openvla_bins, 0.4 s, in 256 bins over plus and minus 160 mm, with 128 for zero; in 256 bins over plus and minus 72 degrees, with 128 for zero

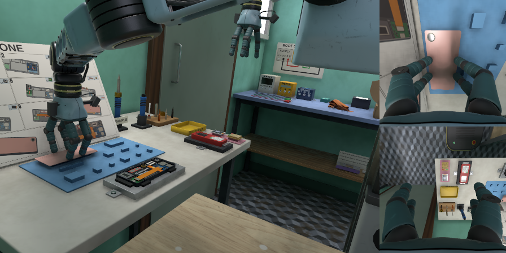R 184 -245 950, -11 96 26, -53 17 -83, 112, tips 19 -66 131, 19 66 131, -19 66 131, -19 -66 131. L -299 56 702, -10 96 26, 84 23 -49, 38, tips 18 28 131, 19 -27 131, -19 -29 131, -19 29 131. Base. Camera 1119, 11 -96 -26

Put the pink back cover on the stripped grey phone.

128 128 128 128 128 128 255 128 128 128 128 128 128 128 128 128 128 128 128 128 129 128 128 128 128 120 128 129 128 128 127 128 128 128 128 128 128 128 128 128 128
